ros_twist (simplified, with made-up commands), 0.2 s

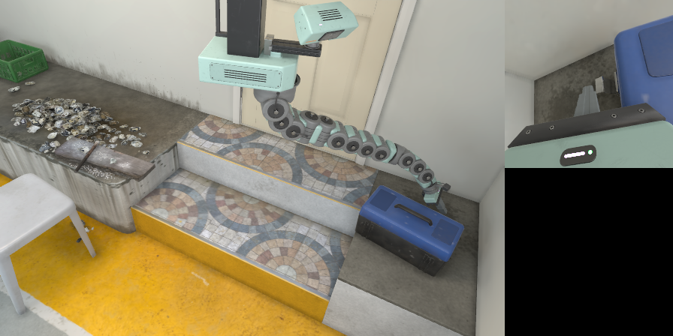R 933 121 568, 63 -3 -77, -32 -92 -23, 0. Base. Camera 228 -1157 1734, -12 76 -64, 98 19 4

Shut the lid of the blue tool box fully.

twist: {linear: {x: 0.000, y: 0.000, z: 0.000}, angular: {x: 0.00, y: 0.00, z: 0.00}}
gripper: {position: 0.000}
cmd_vel: {linear: {x: 0.000, y: 0.000}, angular: {z: 0.00}}
